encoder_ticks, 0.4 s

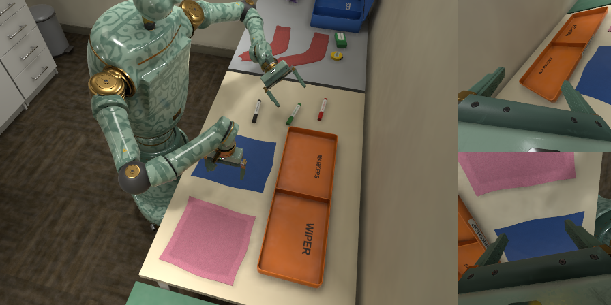R joints 87 44 -79 111 119 -116 3, 480 -188 109, -1 0 -100, -98 -19 1, 110. L joints 63 67 -66 129 29 -41 30, 562 192 190, 81 -45 -36, -58 -56 -59, 110. Torso joints 235. Base. Camera 819 -796 1091, -29 55 -78, 89 46 -1
3038,2546,1151,3306,3399,727,2082,110,2766,2809,1301,3514,2375,1579,2387,110,235,0,0,2048

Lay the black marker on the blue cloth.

3037,2546,1151,3306,3399,727,2081,110,2827,2779,1263,3504,2679,1327,2371,110,235,0,0,2048
